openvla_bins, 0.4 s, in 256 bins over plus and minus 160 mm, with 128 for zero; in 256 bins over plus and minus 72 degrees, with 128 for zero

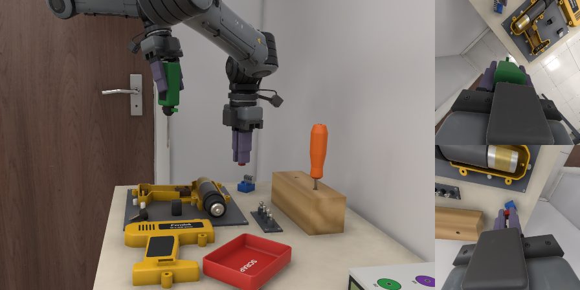R 56 29 969, -2 98 19, -53 -17 83, 11. L -119 -148 1037, 22 97 -3, -63 12 -76, 46. Base. Camera 297, 2 -98 -19

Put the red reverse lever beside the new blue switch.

136 147 136 128 103 124 1 128 128 128 128 128 128 100 128 128 128
